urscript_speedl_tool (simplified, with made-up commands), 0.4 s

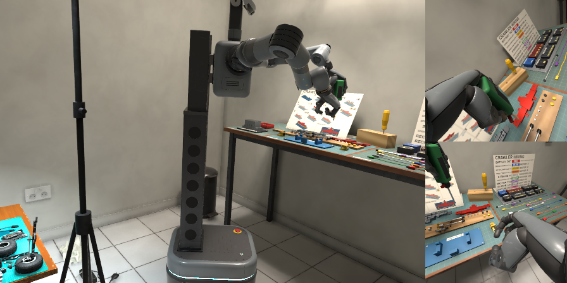R 520 158 1446, -13 84 53, 99 16 -1, 6, tips 17 30 108, 25 63 109, 6 43 75, -13 40 67. L 675 67 1709, 7 100 -3, -98 6 -20, 35, tips 18 -18 123, 26 -70 124, 6 -69 124, -16 -87 121. Base. Camera 1135, 1 21 98, 100 -5 0

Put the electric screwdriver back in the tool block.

right: speedl(in_tool([0.000, 0.000, 0.000, 0.00, 0.00, 0.00]), a=5)
right: rq_move(238)
right: set_thumb([0.000, 0.000, 0.000])
right: set_index([0.000, 0.000, 0.000])
right: set_middle([0.000, 0.000, 0.000])
right: set_ring([0.000, 0.000, 0.000])
left: speedl(in_tool([0.000, 0.000, 0.000, 0.00, 0.00, 0.00]), a=5)
left: rq_move(201)
left: set_thumb([0.000, 0.000, 0.000])
left: set_index([0.000, 0.000, 0.000])
left: set_middle([0.000, 0.000, 0.000])
left: set_ring([0.000, 0.000, 0.000])
set_base([0.082, -0.006, -0.352])
